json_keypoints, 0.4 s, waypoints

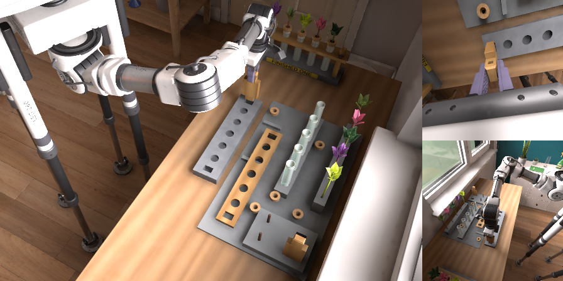R 397 465 930, 1 0 -100, 44 -90 0, 18. Base. Camera 1083 -234 1880, -47 37 -80, 60 80 1
{"arm": {"points": [396.5, 463.9, 1049.7, 389.0, 481.5, 929.7, 405.3, 447.6, 929.6]}, "base": [0.0, 0.0, 0.000]}

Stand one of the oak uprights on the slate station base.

{"arm": {"points": [395.1, 463.7, 1038.7, 392.1, 472.8, 918.7, 401.1, 454.6, 918.8]}, "base": [-0.2, 0.0, 0.000]}
